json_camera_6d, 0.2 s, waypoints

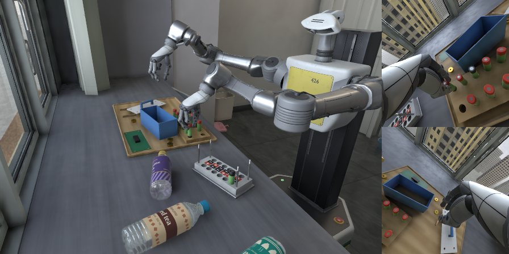R -140 -233 1216, 0 90 43, -88 21 -43, 22, tips 15 31 134, 26 69 135, 7 69 135, -11 43 72. L -3 -8 1046, 1 90 43, 93 -16 32, 10, tips 16 -37 134, 25 -63 136, 7 -65 136, -11 -44 66. Base. Camera 521, 0 -90 -43
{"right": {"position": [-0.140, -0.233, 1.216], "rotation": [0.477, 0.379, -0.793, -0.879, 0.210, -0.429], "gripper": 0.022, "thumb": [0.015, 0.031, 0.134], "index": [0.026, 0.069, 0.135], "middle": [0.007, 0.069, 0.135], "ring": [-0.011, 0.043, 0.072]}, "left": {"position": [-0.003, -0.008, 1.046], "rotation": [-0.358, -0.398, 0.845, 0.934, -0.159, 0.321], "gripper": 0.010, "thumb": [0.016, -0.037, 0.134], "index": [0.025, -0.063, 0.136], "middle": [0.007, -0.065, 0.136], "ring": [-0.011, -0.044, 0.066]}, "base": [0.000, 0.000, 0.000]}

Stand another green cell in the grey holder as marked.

{"right": {"position": [-0.140, -0.234, 1.216], "rotation": [0.477, 0.379, -0.793, -0.879, 0.209, -0.429], "gripper": 0.022, "thumb": [0.015, 0.031, 0.134], "index": [0.026, 0.069, 0.136], "middle": [0.007, 0.070, 0.135], "ring": [-0.011, 0.043, 0.072]}, "left": {"position": [0.006, -0.029, 1.019], "rotation": [-0.342, -0.401, 0.850, 0.940, -0.146, 0.309], "gripper": 0.000, "thumb": [0.017, -0.045, 0.132], "index": [0.025, -0.059, 0.135], "middle": [0.007, -0.060, 0.134], "ring": [-0.011, -0.043, 0.065]}, "base": [0.000, 0.000, 0.000]}
